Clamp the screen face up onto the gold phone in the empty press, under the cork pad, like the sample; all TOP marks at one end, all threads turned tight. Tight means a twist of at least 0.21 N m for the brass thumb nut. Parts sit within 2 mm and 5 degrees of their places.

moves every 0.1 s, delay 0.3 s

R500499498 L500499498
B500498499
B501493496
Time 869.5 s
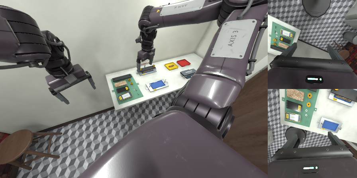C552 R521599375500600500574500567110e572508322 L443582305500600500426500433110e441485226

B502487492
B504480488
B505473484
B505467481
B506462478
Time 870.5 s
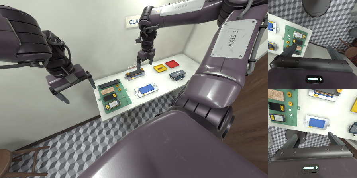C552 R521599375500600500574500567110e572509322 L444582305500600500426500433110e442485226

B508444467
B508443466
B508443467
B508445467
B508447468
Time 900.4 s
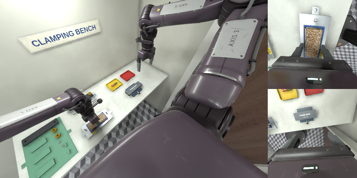C552 R521598375500600500574500567110e572508322 L436653301500600500572500431063e401550242

L440496488
L439499488
L439499488
L440499488
L440499488
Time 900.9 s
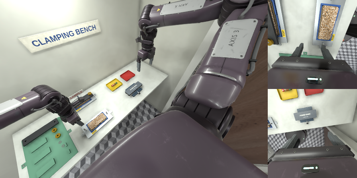C552 R521598375500600500574500567110e572508322 L408646296500600500572500431063e393545229

L439499488
L439499488
L440500488
L444501489
L450502490
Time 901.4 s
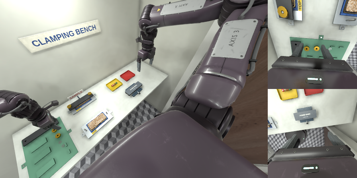C552 R522598375500600500574500567110e572508322 L374645290500600500572500431063e390545224

L464504492
L479505495
L491504497500501501500
hold
hold
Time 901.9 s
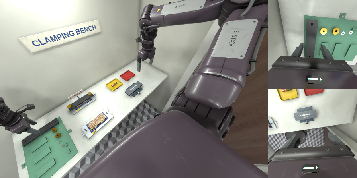C552 R522598375500600500574500567110e573508322 L348647285500600500572500431063e393551230

hold
hold
hold
L502500497
hold
L502500497
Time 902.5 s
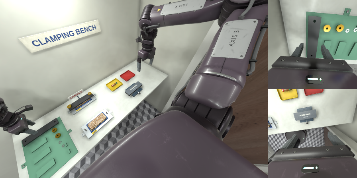C552 R522598375500600500574500567110e573508322 L347648285500600500571500430063e394551231

hold
hold
hold
L500507498
L500516497
L501523497500499500500
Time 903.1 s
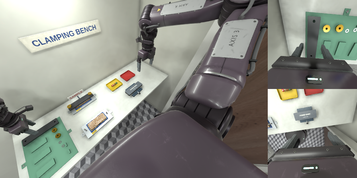C552 R522598375500600500574500567110e573508322 L347648285500600500571500430063e393551230

L501525497
L501520498
L501512498
L501505498
L502502497
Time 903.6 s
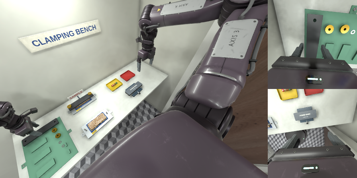C552 R522598375500600500574500567110e573508322 L347659285500600500572500431063e396559234

hold
hold
L501499498500500500476
hold
hold
